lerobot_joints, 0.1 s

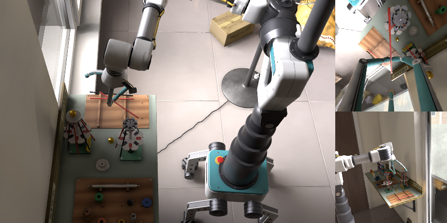R joints 99 17 -95 100 88 -91 61, 585 29 239, 12 -9 -99, 92 38 8, 81, tips 0 -8 199, 7 4 200, -108 63 186. Torso joints 366. Base. Camera 420 857 1493, -3 -53 -84, -100 -5 6
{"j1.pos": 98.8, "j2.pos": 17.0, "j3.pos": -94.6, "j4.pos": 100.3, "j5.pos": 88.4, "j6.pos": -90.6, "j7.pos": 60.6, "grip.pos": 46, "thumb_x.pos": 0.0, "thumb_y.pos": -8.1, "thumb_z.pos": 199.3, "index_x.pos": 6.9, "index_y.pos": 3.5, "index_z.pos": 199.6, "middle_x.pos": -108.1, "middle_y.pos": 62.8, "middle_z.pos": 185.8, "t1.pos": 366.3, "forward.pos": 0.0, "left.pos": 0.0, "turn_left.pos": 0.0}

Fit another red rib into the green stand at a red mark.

{"j1.pos": 101.7, "j2.pos": 11.0, "j3.pos": -89.9, "j4.pos": 95.0, "j5.pos": 98.5, "j6.pos": -92.6, "j7.pos": 83.1, "grip.pos": 38, "thumb_x.pos": 0.0, "thumb_y.pos": -3.6, "thumb_z.pos": 198.0, "index_x.pos": 3.3, "index_y.pos": -2.3, "index_z.pos": 197.6, "middle_x.pos": -108.2, "middle_y.pos": 62.9, "middle_z.pos": 185.7, "t1.pos": 363.4, "forward.pos": -0.1, "left.pos": -0.2, "turn_left.pos": 0.0}
